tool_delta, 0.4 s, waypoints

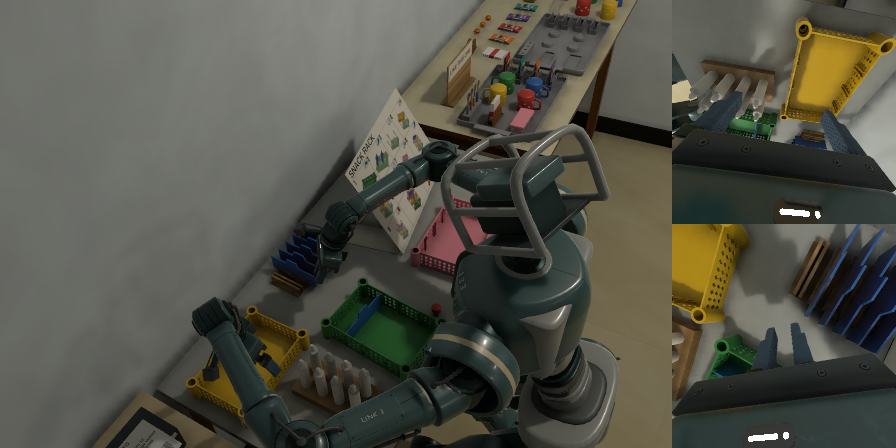R -168 1193 1033, -37 93 -3, -8 0 100, 20. L -289 1094 730, 16 97 21, -81 1 58, 110. Base. Camera 1291, -7 70 71, 99 10 0

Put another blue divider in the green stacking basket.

R548558520483491547500 L500500500500500500500 B500500500
